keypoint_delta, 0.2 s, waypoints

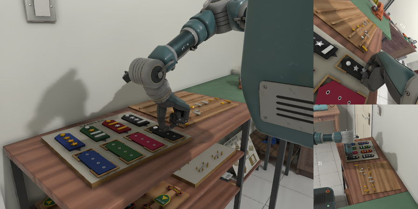R 41 295 663, 1 100 0, 71 -1 71, 2, tips 18 34 106, 19 57 109, 7 45 65, -10 42 58, -21 41 53. Base. Camera 1175, 0 30 95, 100 1 0

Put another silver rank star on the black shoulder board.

R498501497503500503497500496t500502498i500496498m500500499r500500499l500500499
